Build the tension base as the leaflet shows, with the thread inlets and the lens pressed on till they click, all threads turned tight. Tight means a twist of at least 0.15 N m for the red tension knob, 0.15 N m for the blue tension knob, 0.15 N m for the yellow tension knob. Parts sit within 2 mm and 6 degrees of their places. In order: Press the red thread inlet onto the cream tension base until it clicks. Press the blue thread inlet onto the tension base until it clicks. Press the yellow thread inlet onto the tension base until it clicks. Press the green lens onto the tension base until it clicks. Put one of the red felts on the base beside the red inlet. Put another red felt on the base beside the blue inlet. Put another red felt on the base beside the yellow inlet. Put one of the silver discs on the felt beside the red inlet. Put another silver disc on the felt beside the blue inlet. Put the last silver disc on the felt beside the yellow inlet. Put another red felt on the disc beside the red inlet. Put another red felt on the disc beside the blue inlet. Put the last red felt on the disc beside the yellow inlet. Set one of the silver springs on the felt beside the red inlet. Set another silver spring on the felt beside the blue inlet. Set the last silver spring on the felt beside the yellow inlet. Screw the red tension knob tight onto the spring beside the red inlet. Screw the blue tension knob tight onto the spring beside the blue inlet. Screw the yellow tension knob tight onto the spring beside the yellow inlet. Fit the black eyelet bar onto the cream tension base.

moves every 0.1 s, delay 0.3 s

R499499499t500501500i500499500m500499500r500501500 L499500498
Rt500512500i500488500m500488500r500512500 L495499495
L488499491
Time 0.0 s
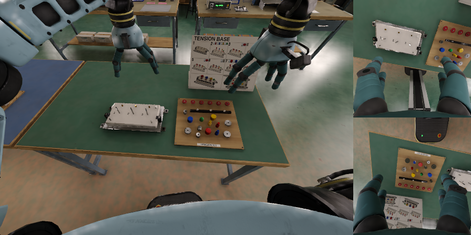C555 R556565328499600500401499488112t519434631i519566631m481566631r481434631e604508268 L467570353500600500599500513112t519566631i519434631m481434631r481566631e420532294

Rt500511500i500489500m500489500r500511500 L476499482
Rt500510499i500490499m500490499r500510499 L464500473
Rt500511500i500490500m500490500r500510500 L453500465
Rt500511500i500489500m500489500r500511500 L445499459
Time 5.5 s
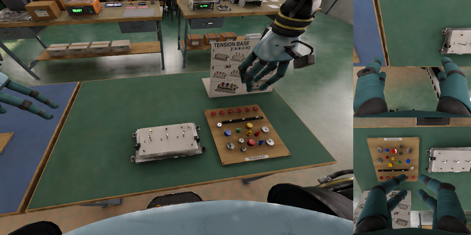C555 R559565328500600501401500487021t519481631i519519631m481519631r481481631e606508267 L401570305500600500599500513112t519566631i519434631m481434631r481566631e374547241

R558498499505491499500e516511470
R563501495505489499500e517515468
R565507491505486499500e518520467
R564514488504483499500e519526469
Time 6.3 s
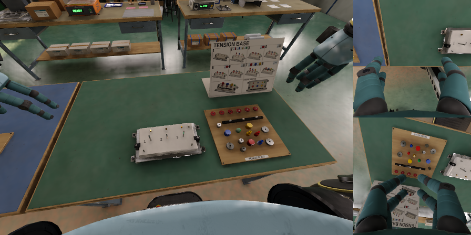C555 R595565328498599513407503464021t519481631i519519631m481519631r481481631e617517248 L401570305500600500599500513112t519566631i519434631m481434631r481566631e374547241

R525549490501465501500e514545493
R513552494502461501500e512546499
R503553499502457500500e510545506
R494551503503455499500e508543512
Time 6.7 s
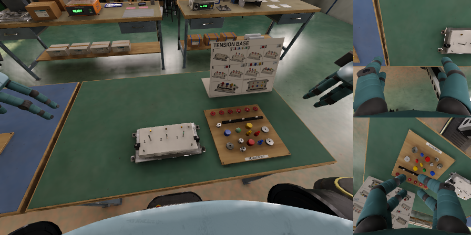C555 R612578324491599515422503437021t519481631i519519631m481519631r481481631e623531239 L401570305500600500599500513112t519566631i519434631m481434631r481566631e373547242

R488547507503454498500e505536517
R484542509503453496500e503530520 Le499503502
R483537510503453495500e501525522 Le500503503
R483530511504454494500e499519522
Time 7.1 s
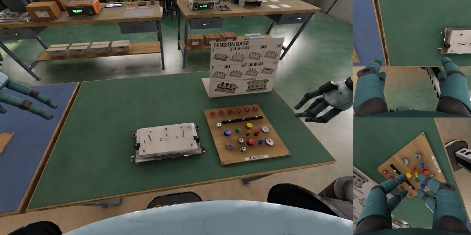C555 R614596323483598511463504407021t519481631i519519631m481519631r481481631e626547240 L401570305500600500599500513112t519566631i519434631m481434631r481566631e373547242

R484525510503456494500e499514522 Le500497499
R487520510503459493500e498509520
R490515509502463493500e497505521
R494512508502466493500e497504517
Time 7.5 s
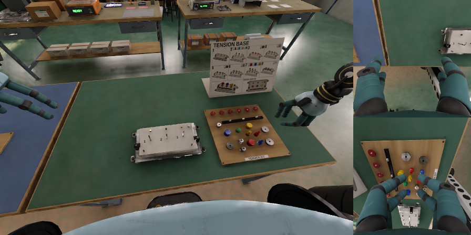C555 R609610327484599505519508402021t519481631i519519631m481519631r481481631e627556248 L401569305500600500599500513112t519566631i519434631m481434631r481566631e373548242

R497509507501470493500e498501515
R499506506501475493500e498498512
R500504504500480494500e498497510
R500502502500485496500e498499506
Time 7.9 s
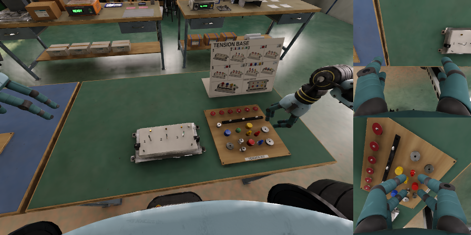C555 R605616330491600501563506422021t519481631i519519631m481519631r481481631e627559255 L401570305500600500599500512112t519566631i519434631m481434631r481566631e374547241

R501501501500491497500
R500500500501495498500
hold
R500500499
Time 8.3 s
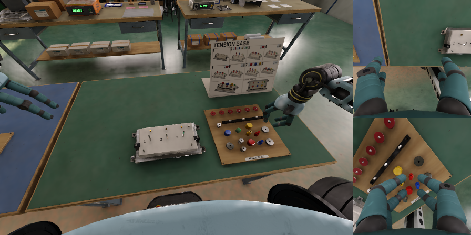C555 R605618332498600500582501442021t519481631i519519631m481519631r481481631e626558258 L401569305500600500599500513112t519566631i519434631m481434631r481566631e374547241

hold
hold
R500500499500499500500
R500500498500494500500
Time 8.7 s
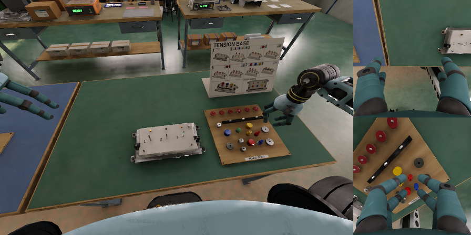C555 R606619333500600500584500446021t519481631i519519631m481519631r481481631e626559259 L401569305500600500599500513112t519566631i519434631m481434631r481566631e374547241

R500501497500487500500
R501504496500476500500
R501506494500467500500e501497498
R502507493500459500500
R502508492500454500500
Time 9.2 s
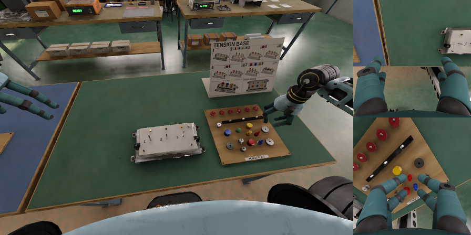C555 R606619332500600500587500452021t519481631i519519631m481519631r481481631e626559258 L401570305500600500599500513112t519566631i519434631m481434631r481566631e374547241

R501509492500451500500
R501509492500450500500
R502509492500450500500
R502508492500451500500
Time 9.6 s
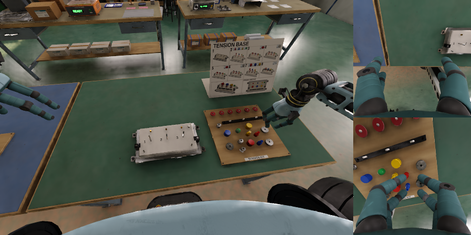C555 R606622331500600500600500496021t519481631i519519631m481519631r481481631e626559257 L401570305500600500599500513112t519566631i519434631m481434631r481566631e373547241

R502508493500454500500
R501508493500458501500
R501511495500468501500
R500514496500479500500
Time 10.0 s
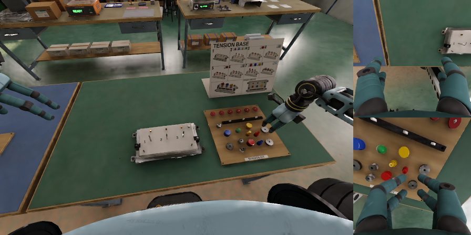C555 R607626328500600500584500554021t519481631i519519631m481519631r481481631e627560255 L401570305500600500599500513112t519566631i519434631m481434631r481566631e373547241

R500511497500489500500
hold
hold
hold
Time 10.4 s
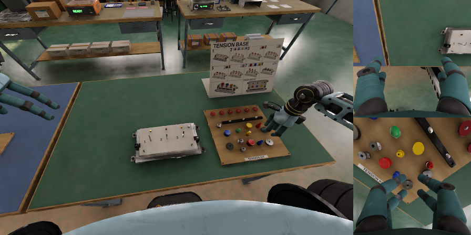C555 R607630326500600500555500584021t519481631i519519631m481519631r481481631e627560254 L401570305500600500599500513112t519566631i519434631m481434631r481566631e373547241

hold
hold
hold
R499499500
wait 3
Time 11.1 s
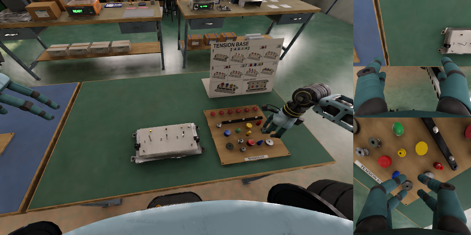C555 R607631326500600500552500586021t519481631i519519631m481519631r481481631e627560254 L401570305500600500599500513112t519566631i519434631m481434631r481566631e373547241

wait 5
R503500508
R508500517
R514500530
R517501538501500499500e493488536
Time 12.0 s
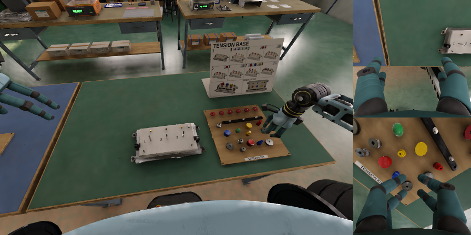C555 R607631326500600500552500586021t519481631i519519631m481519631r481481631e627560254 L401570305500600500599500513112t519566631i519434631m481434631r481566631e373547241

R515505534e492491533
R510508524e493496525
R505507512e496498515
Re498500506
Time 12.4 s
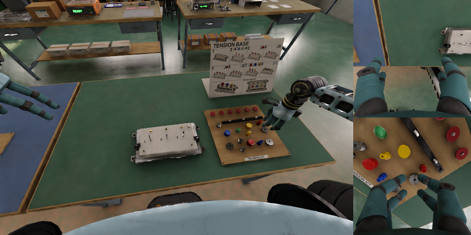C555 R612631337500600499552500586021t519481631i519519631m481519631r481481631e625556263 L401570305500600500599500513112t519566631i519434631m481434631r481566631e373547241

hold
hold
hold
R500506500
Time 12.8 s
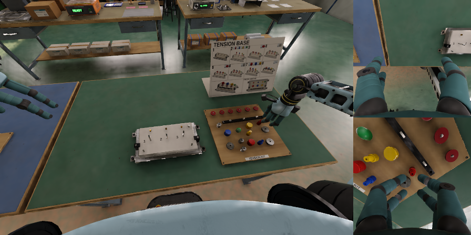C555 R613632342500600500552500586021t519481631i519519631m481519631r481481631e624554269 L401569305500600500599500513112t519566631i519434631m481434631r481566631e374547241

R500513500
R500517499
R500516499
R500510499
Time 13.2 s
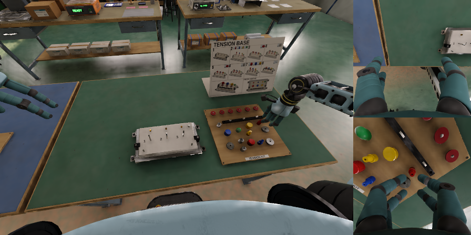C555 R613634342501600500552500586021t519481631i519519631m481519631r481481631e624554269 L401569305500600500599500513112t519566631i519434631m481434631r481566631e374547242

hold
hold
hold
Rt500505500i500495500m500495500r500505500
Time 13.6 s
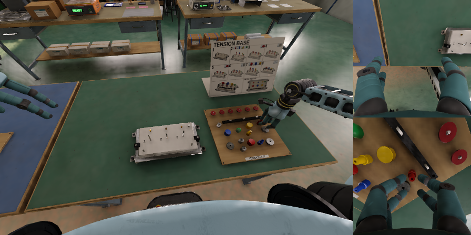C555 R613639342501600500552500586021t519481631i519519631m481519631r481481631e623554271 L401569305500600500599500513112t519566631i519434631m481434631r481566631e374547241

hold
R500500499t500505500i500495500m500495500r500505500
Rt500505500i500495500m500495500r500505500
Rt500502499i500497499m500497499r500503499
Rt500505498i500492497m500492497r500508497
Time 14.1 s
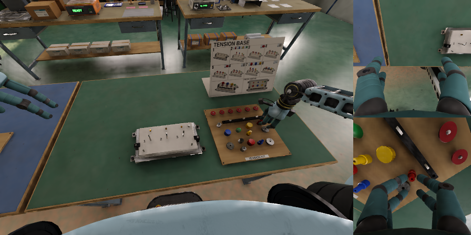C555 R614639342501600500552499586015t519485631i519516631m481516631r481484631e623554271 L401569305500600500599500513112t519566631i519434631m481434631r481566631e374547242

Rt500507497i500488495m500489495r500511495
hold
R500497499i500490496
R499489499i500490496
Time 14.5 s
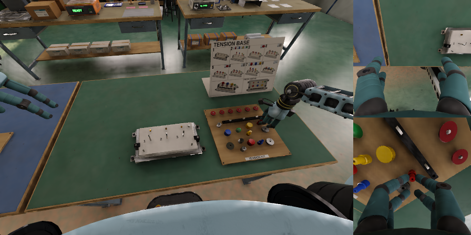C555 R614639342501600500552499586008t519488631i519512631m481511630r481489630e623554271 L401569305500600500599500513112t519566631i519434631m481434631r481566631e374547242

R495480499t500507498
R478473497500499501500i500489496m500494498r500506498
R458471494
R439475492500498500500t500507497i500488495
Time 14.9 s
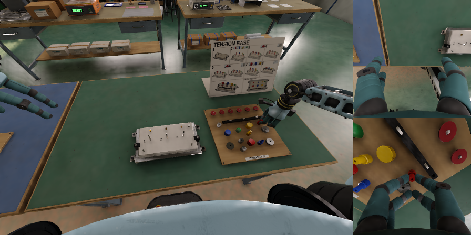C555 R614638342501600500552499586006t519489630i519511630m481506628r481494628e623554271 L401569305500600500599500513112t519566631i519434631m481434631r481566631e374547241

R427480491500497500500
R421486491500496500500
R419489490499496501500
R419492490499496501500
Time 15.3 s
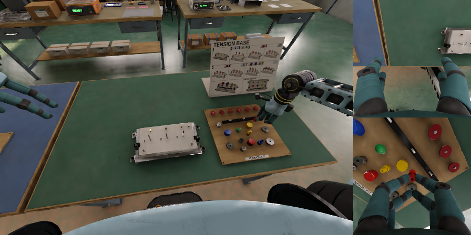C555 R601629341500600501551499586006t519489631i519511631m481506629r481494629e623554270 L401569305500600500599500513112t519566631i519434631m481434631r481566631e373547242

R418493490499497501500
R418494490500497501500
R418494489500496501500
R418494489500496501500e456487546
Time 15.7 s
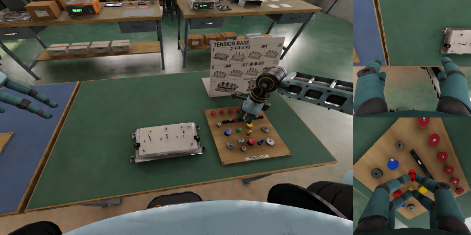C555 R574624338501600501547499588006t519489630i519511631m481506629r481494629e619550279 L401569305500600500599500513112t519566631i519434631m481434631r481566631e374547242

R418494489500496501500
R418494490500497501500
R418494490499497501500
R418494490499496502500
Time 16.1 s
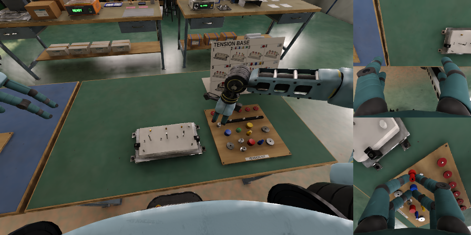C555 R545622335501600501543499590006t519489630i519511631m481506629r481494629e607546295 L401569305500600500599500513112t519566631i519434631m481434631r481566631e374547241

R418495489500496502500
R418497489500496502500e429500520
R419500489500497501500
R423504490500497501500
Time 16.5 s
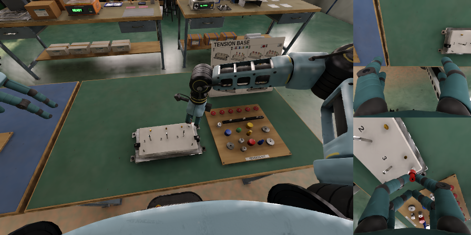C555 R517620332502600500539499592006t519489630i519511631m481506629r481494629e586544309 L401569305500600500599500513112t519566631i519434631m481434631r481566631e374547241

R431509491501497501500
R450514493
R470516495
R487512497500499502500
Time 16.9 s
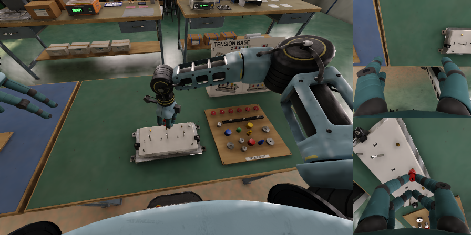C555 R489619329502600500535500594006t519489630i519511631m481506629r481494629e561544315 L401568305500600500599500513112t519566631i519434631m481434631r481566631e374547241

hold
hold
hold
R500500499
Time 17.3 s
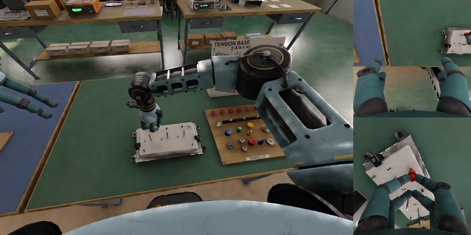C555 R476624328501600500533500594006t519489630i519511631m481506629r481494629e548549315 L401568305500600500599500513112t519566631i519434631m481434631r481566631e375547242

hold
hold
hold
hold
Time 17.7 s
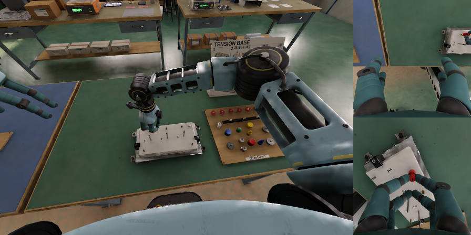C555 R475625328500600500533500594006t519489630i519511631m481506629r481494629e548549315 L401568305500600500599500513112t519566631i519434631m481434631r481566631e374547242

hold
R502500499
R503500499
hold
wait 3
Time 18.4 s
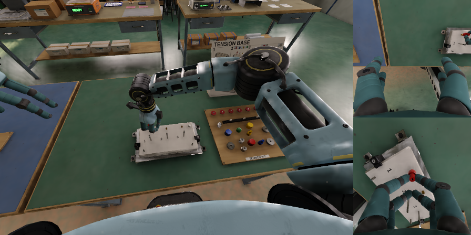C555 R475625328500600500533500594006t519489630i519511631m481506629r481494629e548549315 L401568305500600500599500513112t519566631i519434631m481434631r481566631e374547242

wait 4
R501500499
R501502499
R501503499
R501503498
R501505498
R501506498
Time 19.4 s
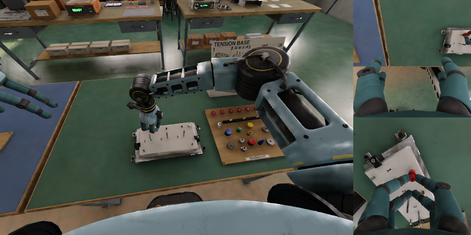C555 R475625328500600500533500594006t519489630i519511631m481506629r481494629e548549315 L401568305500600500599500513112t519566631i519434631m481434631r481566631e374547242

R501508499
R501508499
R501508499
R501508499
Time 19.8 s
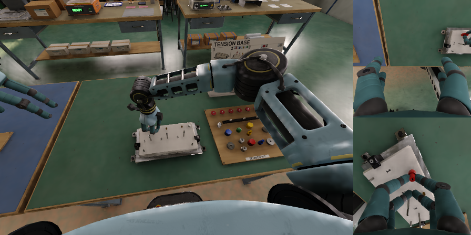C555 R475627327500600500533500594006t519489630i519511631m481506629r481494629e548550315 L401568305500600500599500513112t519566631i519434631m481434631r481566631e374547242

R501508500
R501511500
R501513500
R501514500
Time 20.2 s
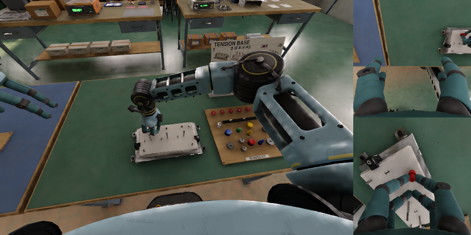C555 R475630327500600500533500594005t519489630i519511630m481506629r481494629e547552315 L401568305500600500599500513112t519566631i519434631m481434631r481566631e374547242

R502514500
R502513500
R502509500
R501505500
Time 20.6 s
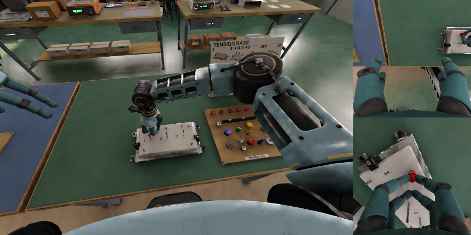C555 R474631328498600501533500594005t518490629i519511629m481506629r481494629e547552316 L401568305500600500599500513112t519566631i519434631m481434631r481566631e374547243

R501501500
R501499500
R501498500
hold
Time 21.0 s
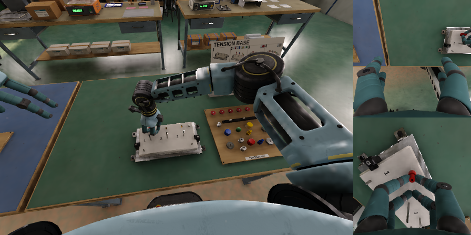C555 R475630328498600501533500594005t518489629i519511629m481506629r481494629e548552316 L401569305500600500599500513112t519566631i519434631m481434631r481566631e374547243

hold
R501500499
hold
Ri500490496
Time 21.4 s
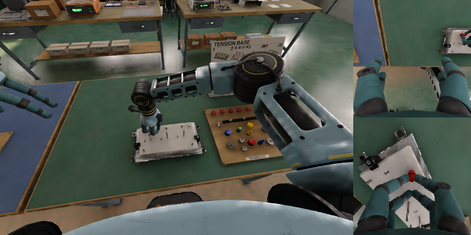C555 R475630327500600500533500594006t518489630i519510630m481506629r481494629e548552315 L401568305500600500599500512112t519566631i519434631m481434631r481566631e374547242

R501499499t500506498i500492497m500497498r500503498
R501497499t500505499i500494498m500498499r500502499
R501496499t500504499m500499500r500501500
R501495500i500495498m500499500r500501500
Rt500504498
Ri500495498m500500499r500500499
hold
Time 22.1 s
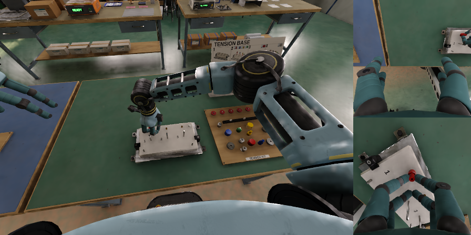C555 R475629327500600500533500594007t518488631i519511631m481507629r481493629e548551315 L401568305500600500599500513112t519566631i519434631m481434631r481566631e374547241

R501498499t500504499i500496499
Rm500500501r500500501
Rm500500501r500500501
hold
Ri500496498
hold
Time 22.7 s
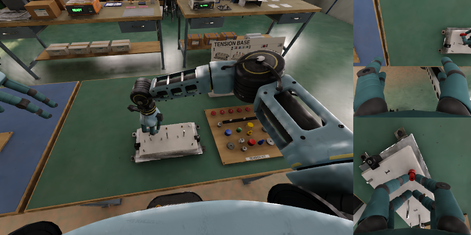C555 R475629327500600500533500594007t518488631i519512631m481508630r481492630e548551315 L401568305500600500599500513112t519566631i519434631m481434631r481566631e374547241

Rt500503499i500497499
R501497499t500501500i500499500
R501495499t500499500i500501500m500501500r500499500
Rt500497500i500503500m500504500r500496500
R501497499t500495500i500505500m500506500r500494500
Rt500494500i500506500m500508501r500492501
Rt500496500m500507501r500493501
Rm500505501r500495501
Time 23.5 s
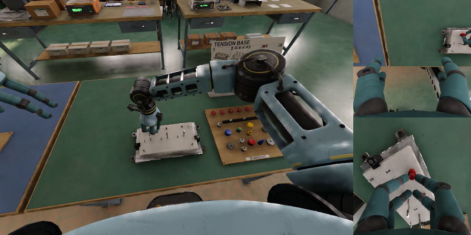C555 R475628327500600500533500594010t518487632i519513631m481509630r481491630e548551315 L401568305500600500599500513112t519566631i519434631m481434631r481566631e374547242

R501498499i500501500
R502490499
R504480499
R517472498m500501500r500499500
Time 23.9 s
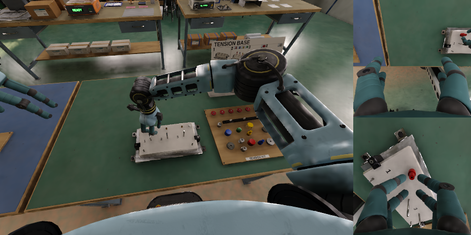C555 R475627327500600500533500594021t518481632i519518631m481516631r481484631e548550315 L401568305500600500599500513112t519566631i519434631m481434631r481566631e374547242

R534469496
R554475494e553478499
R569485493
R577494492
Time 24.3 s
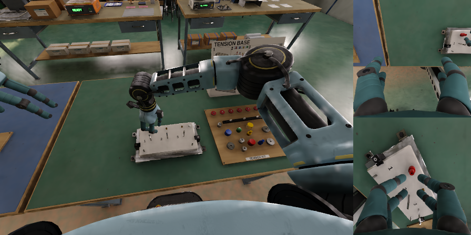C555 R477622327500600500533500594021t518481632i519519631m481518631r481482631e551547315 L401569305500600500599500513112t519566631i519434631m481434631r481566631e374547241

R580500491
R580503491
R580504491
R580505491e569505460
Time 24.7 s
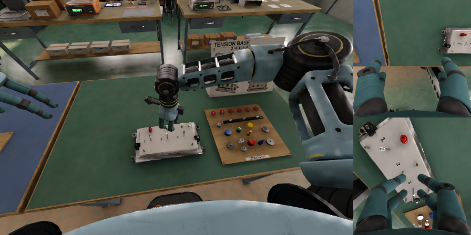C555 R498616325499600501533500594021t518481632i519519631m481518631r481482631e572541313 L401569305500600500599500512112t519566631i519434631m481434631r481566631e374547241

R580506491e566507452
R580506491
R580506491
R580505491
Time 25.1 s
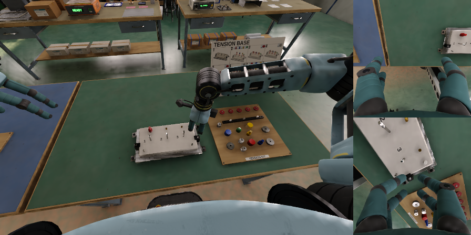C555 R525617323499600501533500594021t518481632i519519631m481518631r481482631e598543303 L401569305500600500599500513112t519566631i519434631m481434631r481566631e374547241

R580506490
R580507490
R580508491
R579510491
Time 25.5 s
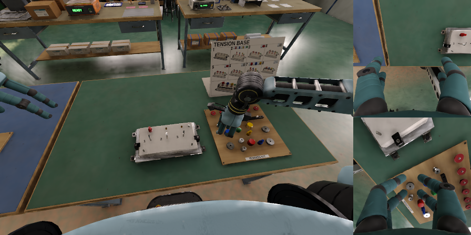C555 R553618320499600500533500594021t518481632i519519631m481518631r481482631e618548281 L401569305500600500599500513112t519566631i519434631m481434631r481566631e374547241

R578512491e505521443
R572517492e501517454
R563522492e498514468
R542525494500500499500e499505481
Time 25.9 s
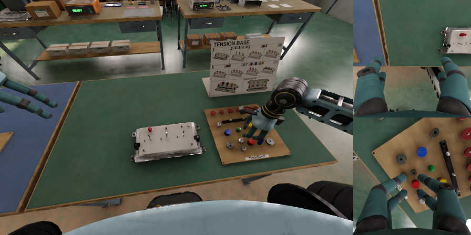C555 R581621318499600500533500594021t518481632i519519631m481518631r481482631e627558256 L401569305500600500599500513112t519566631i519434631m481434631r481566631e374547242

R523524496e500501492
R509517498e500499500
hold
hold
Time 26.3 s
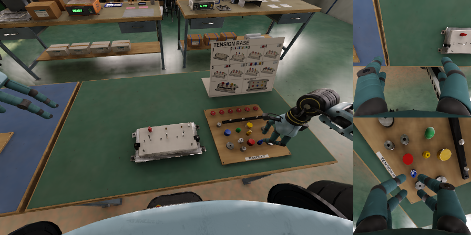C555 R602628315499600500533500594021t518481632i519519631m481518631r481482631e626563243 L401569305500600500599500513112t519566631i519434631m481434631r481566631e373547242

R500500499
hold
hold
hold
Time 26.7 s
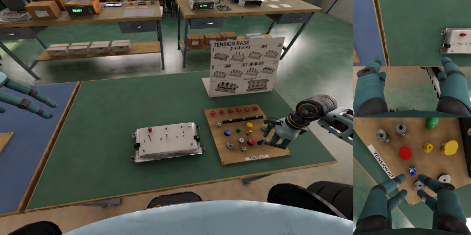C555 R605633315500600500533500594021t518481632i519519631m481518631r481482631e626563242 L401569305500600500599500513112t519566631i519434631m481434631r481566631e374547242

hold
R499499499
hold
hold
R499500499
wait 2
R500506499
R500512500
R500517500
